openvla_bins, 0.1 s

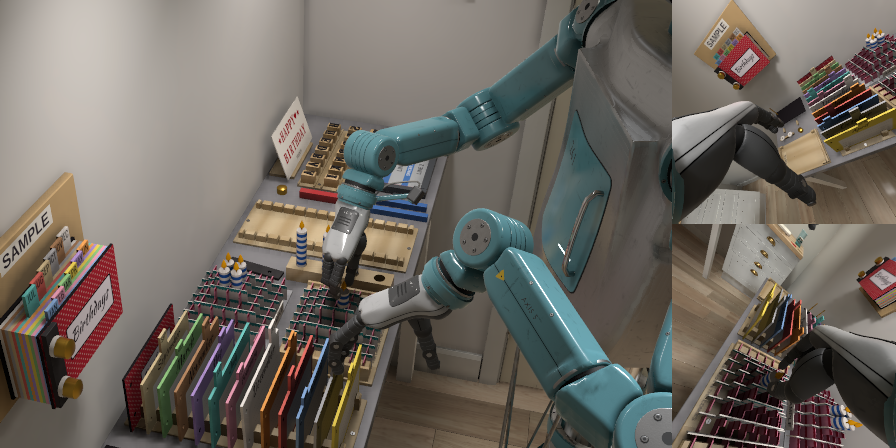R 11 101 1411, -4 81 58, -49 49 -72, 13, tips 15 27 125, 15 67 125, 7 43 74. L 62 169 1068, -3 82 57, 100 2 2, 96, tips 15 12 123, 21 -106 124, 4 -106 125. Base. Camera 1016, 3 -82 -57

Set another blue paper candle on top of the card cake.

129 119 128 128 128 128 47 128 127 128 128 129 128 128 128 128 128 128 128 128 128 128 255 128 128 128 128 128 128 128 128 128 128 128 128
